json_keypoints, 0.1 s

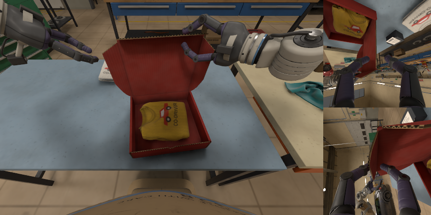R 465 -70 331, 65 75 -15, -20 -2 -98, 18, tips 0 -20 146, 0 15 146. L 435 202 306, 46 -56 -69, 80 59 5, 36, tips 0 26 146, 0 -26 146. Base. Head 0 52. Camera 103 0 486, 61 0 -79, 0 -100 0
{"right": {"points": [387.3, -159.9, 349.2, 468.6, -69.6, 349.5, 460.9, -70.6, 312.2], "thumb": [0.0, -19.7, 146.1], "index": [0.0, 15.0, 146.2]}, "left": {"points": [379.8, 269.9, 388.5, 457.1, 219.0, 307.2, 412.3, 185.9, 304.4], "thumb": [0.0, 26.4, 146.3], "index": [0.0, -26.0, 146.4]}, "base": [0.0, 0.0, 0.000], "head": [-0.001, 0.907]}

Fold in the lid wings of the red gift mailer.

{"right": {"points": [394.0, -159.2, 371.4, 476.1, -68.8, 360.8, 457.9, -71.6, 314.3], "thumb": [0.0, -24.1, 145.4], "index": [0.0, 22.0, 146.2]}, "left": {"points": [379.7, 270.0, 388.5, 457.0, 219.1, 307.2, 412.2, 186.0, 304.5], "thumb": [0.0, 26.6, 146.3], "index": [0.0, -26.1, 147.1]}}
